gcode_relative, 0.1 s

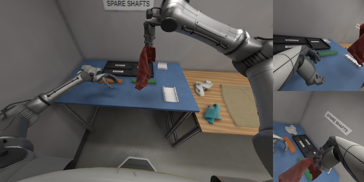R 656 -6 432, 12 6 -99, 89 44 14, 0, tips 16 37 133, 25 49 134, 7 52 136, -11 52 131. L 658 235 112, -16 -75 -64, -98 21 0, 55, tips 13 -15 134, 25 -86 135, 7 -87 135, -11 -87 131. Base. Head 5 48. Camera 135 9 630, 66 6 -75, 9 -100 0

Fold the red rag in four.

T1 G91 G1 X-0.1 Y-0.7 Z-1.3 A0.0 B0.0 C1.2 S0.0
T2 G91 G1 X0.1 Y-0.6 Z0.4 A-0.3 B-0.2 C0.0 S59.8
